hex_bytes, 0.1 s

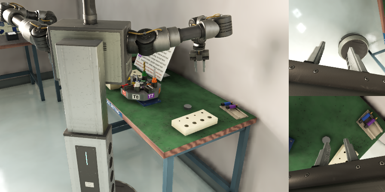R 337 648 1652, 13 99 3, 97 -12 -21, 34. L -584 656 1824, 0 100 0, 98 0 -19, 58. Base. Camera 889, 0 45 89, 100 0 0

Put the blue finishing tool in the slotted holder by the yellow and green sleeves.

85793F84B7FC7FA98AAFE80080080080080080078D800800800
